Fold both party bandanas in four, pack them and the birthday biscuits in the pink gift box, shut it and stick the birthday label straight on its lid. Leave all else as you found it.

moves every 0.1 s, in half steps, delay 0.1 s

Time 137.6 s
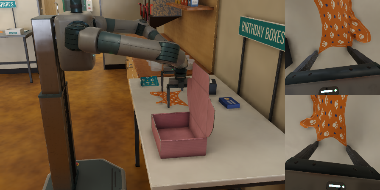C521 R548673636500600501600500505120e521575561 L545674705500600500400500496119e491572762

R490458506e504472504 L492460498e498472508
R482434514500500498497 L482434496500500498495e494460514
R462434533 L458432489500500498496e490460518
R441448553500500500497 L432446483
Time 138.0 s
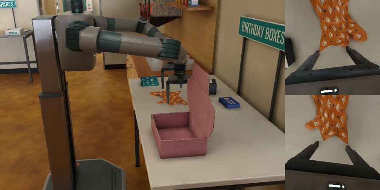C521 R547666638500600500600500505117e522570561 L543667705500600500400500496116e491568763

R427462569 L416462479500500502497
R423468573498500502497 L412468481500500502493
R423466575 L410468479
R427468571500500500500 L414470479
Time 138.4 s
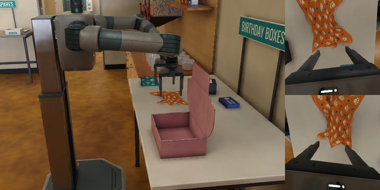C521 R535659649500600500600500505111e523566568 L530660701500600500400500496110e487564768

R449478549 L438478485
R472490522 L468488490e500492500
Re500500504
hold
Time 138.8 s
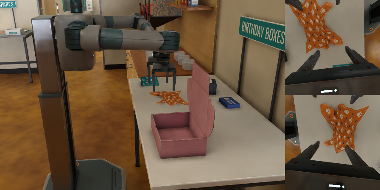C521 R527656657501600500600499505111e524565576 L520656699501600500400501496110e484562772

hold
R508518524500498500464 L494530494500482500475
R521538548500496500460 L492556488500468500466
R529556568500494500460 L492574486500464500500
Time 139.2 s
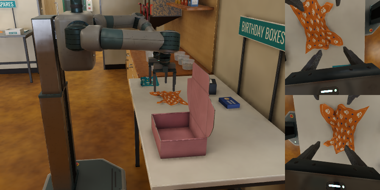C521 R528657659500600500600500505090e524565577 L520659699500600500400500490078e485561771

R531560568500494500461 L498568490500472500500
R521562548e491544560 L498556494500484498500
R510558526502496498500 L498544494500492498500
R504548506 L496534496
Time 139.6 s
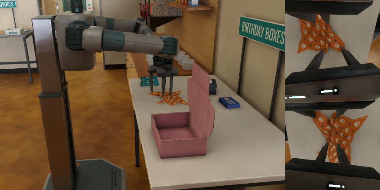C521 R532669670499600499600501508036e523573589 L519671697500600500403500475076e486570769

R498536502502498498509 L498524498500500500504
R494522498 L496514502500502500500
R488510496500502500513 L496510506500504500509
R484510494 L494510510502506500500
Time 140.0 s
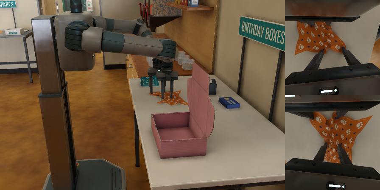C521 R532673671500600500600500509053e522577591 L519673697500600500403500475084e486573768

R482510494500502500510 L494510514502506500506
R480510492 L494510514502506500500
R478510492500502500509 L492510514500506500505
R478510492 L492510514500508500500
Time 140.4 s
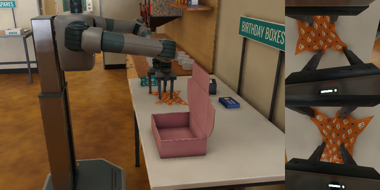C521 R530673670500600500600500508072e522577591 L519673699500600500402500478095e485572769

R480510492498502500510 L492510516502508500506
R480510492 L492510516502506500500
R480510492500502500510 L492510516502506500505
R478510492 L492510516502506500500
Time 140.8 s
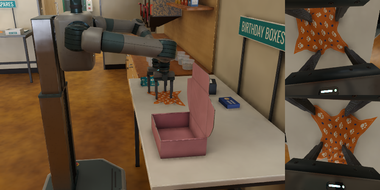C521 R527673670500600500600500507091e522577590 L519673700500600499402500482106e484572770

R480510492500502500509 L492510516502506500506
R480510492 L492510516502506500500
R480510490498502500510 L492510516502506500506
R480510490 L492510516502508500500
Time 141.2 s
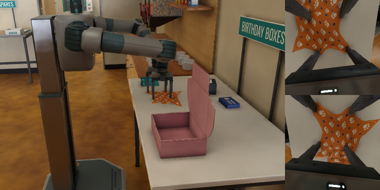C521 R524673669500600501600500507109e522577589 L518673702500600499401500486117e483572772

R482510490498502500510e500498500 L492510516502508500505
R480510490 L494510518502506500500
R480510490498502500509 L494510518502506500506
R480510490 L494510518502506500500
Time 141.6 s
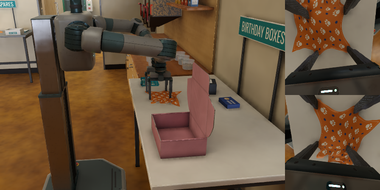C521 R521673669500600500600500506127e522576589 L517673704500600499401500490128e482571773

R484510490500502500500 L492510516502506500500
R486510490 Le498500502
L494510510502502500500
hold
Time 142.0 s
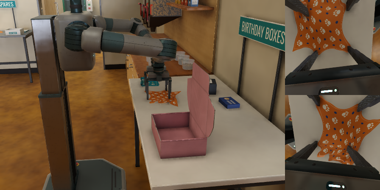C521 R519673668500600501600500505127e522576588 L517673706500600499400500492128e481571774

hold
R498510488 L496510510502502500500
R498510482498500500500 L496510512
R498510476 L496510514
R500510474498498500500 L496510514
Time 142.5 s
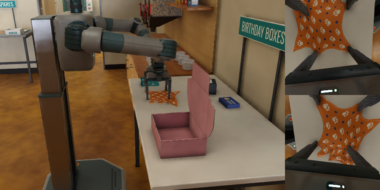C521 R518673668500600501600500505127e522576588 L517673706500600499400500493128e480570775

R500510472 L496510516502502500500
R500510474496498500497 L496510516502502500496
R500508480 L496510512
R500506488496500500494 L496508506504500500497
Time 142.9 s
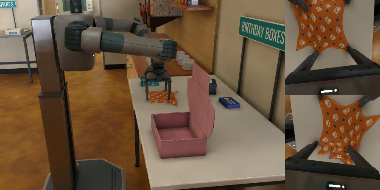C521 R518673665500600502600500506126e523576585 L517673707500600499400500494123e479570776

R500504494 L496506502
R500502496 L496504500
R500494496 L496494500
R498480496498502500497 L496482498
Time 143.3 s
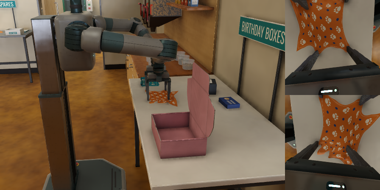C521 R518673665500600501600500507120e523576585 L517673707500600500400500494120e480570775

R498456492 L498458490
R496436484500500500490 L498436476500500500503
R493438464500500500488 L501438444e532470472
R489452446500500500486 L503450412500502500500e553480445
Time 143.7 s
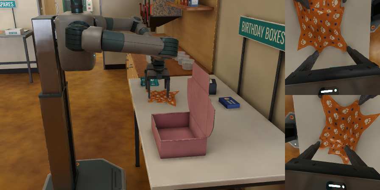C521 R518668664500600500600500506107e523572584 L517668706500600500400500494123e480567775

R487466434500502500500 L504466390e567490427
R489472430500502500487 L506470384500502500505e569490417
R487472430 L504472384
R487474436 L502472392
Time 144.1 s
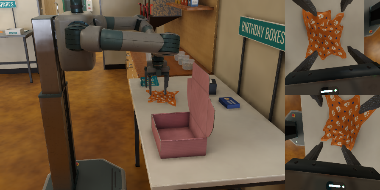C521 R517660654500600500600500505080e524567573 L518661690500600500400500495128e490564765

R489480454 L499482424
L499490460
hold
hold
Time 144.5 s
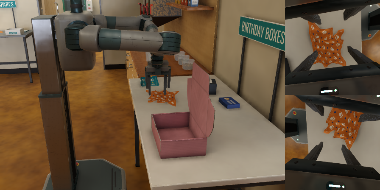C521 R515657645500600500600500505080e523564565 L518657675500600500400500495128e498563753

L498500502
hold
hold
hold
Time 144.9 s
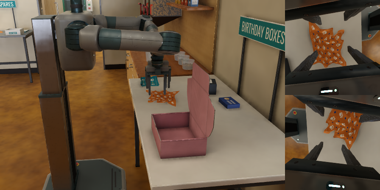C521 R515657645500600500600500505080e523564565 L518657675500600500400500495128e498563753

L496500500
hold
hold
hold
R484530528500526500471 L502528520500514500461
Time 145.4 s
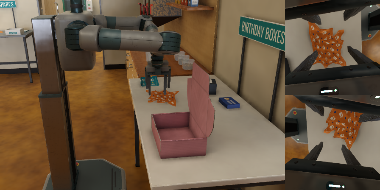C521 R515657645500600500600500505080e523564565 L518657675500600500400500495128e498563753

R473560556500548500464e503550562 L507560538500526500460
R469582560500550500500 L507582544500528500460
R481578544500534498500 L504578530500520500483
R490562520 L500562514
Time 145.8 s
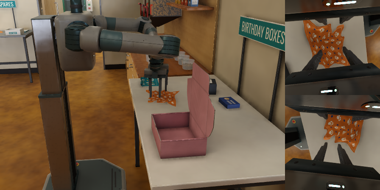C521 R512665652500600500599500485044e523571573 L519666680500600500400500506088e496568756

R494544504502506500509 L498542500500502498504e502526490
R500524492502498500500 L494524496
R502510486502494500514 L492512496500496500504
R504510480500490500500 L492512498500494500500
